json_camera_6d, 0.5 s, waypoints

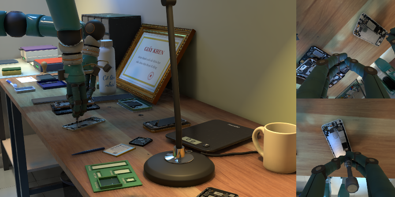R -217 38 1238, 3 97 25, 53 20 -83, 3, tips 0 -9 145, 12 9 146, -12 13 145. L -223 0 1384, -18 98 1, -34 -5 -94, 0, tips 0 6 145, 12 -4 146, -12 -3 146. Base. Camera 391, -2 -97 -25
{"right": {"position": [-0.217, 0.038, 1.238], "rotation": [0.848, -0.162, 0.505, 0.529, 0.196, -0.826], "gripper": 0.003, "thumb": [0.000, -0.009, 0.145], "index": [0.012, 0.009, 0.146], "middle": [-0.012, 0.013, 0.145]}, "left": {"position": [-0.223, 0.000, 1.384], "rotation": [0.922, 0.174, -0.345, -0.341, -0.052, -0.939], "gripper": 0.000, "thumb": [0.000, 0.006, 0.145], "index": [0.012, -0.004, 0.146], "middle": [-0.012, -0.003, 0.146]}, "base": [0.000, 0.000, 0.000]}

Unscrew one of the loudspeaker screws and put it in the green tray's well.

{"right": {"position": [-0.217, 0.036, 1.237], "rotation": [0.848, -0.161, 0.505, 0.529, 0.196, -0.826], "gripper": 0.000, "thumb": [0.000, 0.010, 0.135], "index": [0.012, -0.001, 0.142], "middle": [-0.012, -0.009, 0.135]}, "left": {"position": [-0.223, 0.000, 1.384], "rotation": [0.924, 0.168, -0.344, -0.340, -0.056, -0.939], "gripper": 0.000, "thumb": [0.000, 0.004, 0.144], "index": [0.012, -0.002, 0.145], "middle": [-0.012, -0.002, 0.146]}, "base": [0.001, 0.000, 0.000]}
